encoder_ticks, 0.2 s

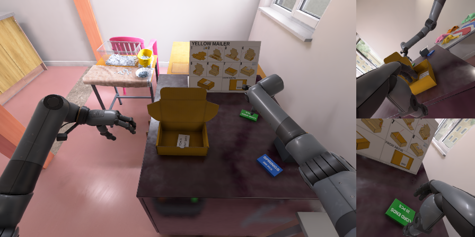R joints 43 36 -27 60 21 -66 51, 739 -392 935, -1 1 -100, 85 -53 -1, 76, tips 16 0 124, 28 92 124, 6 93 125, -13 40 66. L joints 12 39 3 106 95 -85 -56, 519 216 993, 7 -37 -93, -18 91 -38, 72, tips 17 -3 123, 28 -91 125, 6 -91 125, -13 -41 67. Torso joints 721. Base. Head 0 46. Camera 132 1 1477, 70 0 -72, 0 -100 0
2537,2460,1739,2728,2291,1299,2623,76,16,0,124,28,92,124,6,93,125,-13,40,66,2187,2491,2078,3251,3126,1080,1409,72,17,-3,123,28,-91,125,6,-91,125,-13,-41,67,721,0,0,2048,2048,2570

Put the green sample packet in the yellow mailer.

2535,2461,1738,2730,2288,1301,2624,76,16,0,124,28,93,124,6,94,125,-13,40,66,2187,2491,2078,3250,3127,1080,1408,72,17,-3,123,28,-91,125,6,-90,125,-13,-41,67,721,0,0,2048,2048,2570
